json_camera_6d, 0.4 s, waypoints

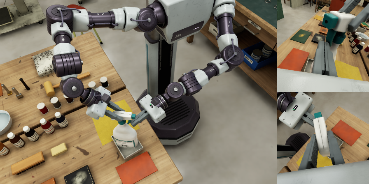R -60 95 873, 74 49 46, -17 80 -58, 23. L -33 134 902, -79 59 -15, -57 -64 51, 0. Camera 1007, -6 -59 -81
{"right": {"position": [-0.060, 0.095, 0.873], "rotation": [0.654, -0.347, -0.672, -0.171, 0.797, -0.579], "gripper": 0.023}, "left": {"position": [-0.033, 0.134, 0.902], "rotation": [-0.204, -0.487, -0.850, -0.574, -0.643, 0.506], "gripper": 0.000}}

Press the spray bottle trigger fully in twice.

{"right": {"position": [-0.059, 0.096, 0.878], "rotation": [0.658, -0.342, -0.671, -0.166, 0.803, -0.573], "gripper": 0.001}, "left": {"position": [-0.011, 0.134, 0.898], "rotation": [-0.204, -0.489, -0.848, -0.567, -0.647, 0.509], "gripper": 0.000}}
